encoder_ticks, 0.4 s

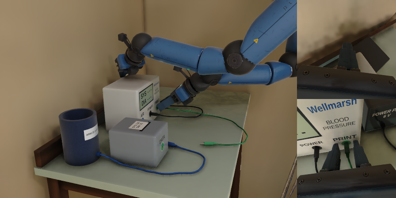R joints -33 8 86 144 51 45, 602 5 52, 82 -1 -58, 0 -100 1, 32. L joints -10 35 66 30 -54 143, 769 2 169, 63 -52 -58, -64 -77 0, 0. Torso joints 685. Base. Camera 251 1019 421, 36 -88 -31, -93 -36 -4
1670,2139,3029,3685,2625,2562,32,1933,2447,2800,2384,1429,3678,0,685,0,0,2048

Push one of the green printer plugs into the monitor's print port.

1661,2123,3081,3695,2659,2545,32,1932,2447,2831,2372,1398,3698,0,685,0,0,2048
